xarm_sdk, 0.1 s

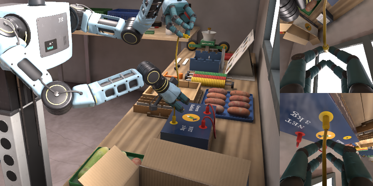R 614 56 172, 44 56 -71, -79 62 0, 0, tips 18 -7 131, 19 6 131, -19 7 131, -19 -7 131. L 623 -2 467, 53 -52 -67, 70 71 0, 9, tips 18 12 131, 19 -13 131, -19 -6 130, -19 6 130. Base. Camera 801 -989 635, -30 88 -37, 95 32 0
right.set_servo_cartesian([614.3, 56.2, 172.3, -179.9, 45.1, -127.9])
right.set_gripper_position(0)
right.move_thumb(18.2, -7.4, 131.1)
right.move_index(18.6, 5.5, 131.4)
right.move_middle(-18.6, 6.8, 130.8)
right.move_ring(-18.6, -6.8, 130.8)
left.set_servo_cartesian([622.6, -1.5, 467.3, 179.9, 47.9, 135.1])
left.set_gripper_position(65)
left.move_thumb(18.4, 11.6, 131.0)
left.move_index(18.6, -13.2, 131.0)
left.move_middle(-18.6, -6.1, 130.2)
left.move_ring(-18.6, 6.1, 130.2)
base.move(0.0, 0.0, 0.0)

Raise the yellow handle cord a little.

right.set_servo_cartesian([614.3, 56.4, 172.3, -179.9, 45.1, -127.9])
right.move_thumb(18.2, -4.4, 130.0)
right.move_index(18.6, -0.7, 128.8)
right.move_middle(-18.6, 2.4, 128.9)
right.move_ring(-18.6, -2.4, 128.9)
left.set_servo_cartesian([622.7, -1.6, 467.2, 179.8, 47.9, 135.1])
left.set_gripper_position(0)
left.move_thumb(18.5, 6.1, 129.1)
left.move_index(19.6, -4.2, 127.1)
left.move_middle(-18.6, -0.5, 128.0)
left.move_ring(-18.6, 0.4, 128.0)
